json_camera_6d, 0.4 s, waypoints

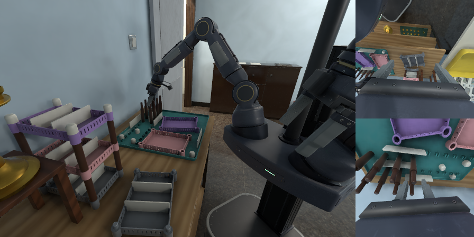R -177 -98 1042, -37 82 43, -8 43 -90, 36. L 236 27 336, -40 77 50, -29 42 -86, 110. Base. Camera 1273, 0 -90 -43
{"right": {"position": [-0.177, -0.098, 1.042], "rotation": [0.924, 0.372, 0.094, -0.084, 0.434, -0.897], "gripper": 0.036}, "left": {"position": [0.236, 0.027, 0.336], "rotation": [0.872, 0.487, -0.057, -0.289, 0.417, -0.862], "gripper": 0.110}, "base": [0.000, 0.000, 0.000]}

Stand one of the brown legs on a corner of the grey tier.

{"right": {"position": [-0.176, -0.071, 1.055], "rotation": [0.923, 0.373, 0.094, -0.084, 0.435, -0.897], "gripper": 0.000}, "left": {"position": [0.236, 0.027, 0.336], "rotation": [0.872, 0.487, -0.057, -0.289, 0.417, -0.862], "gripper": 0.110}, "base": [0.000, 0.000, 0.000]}
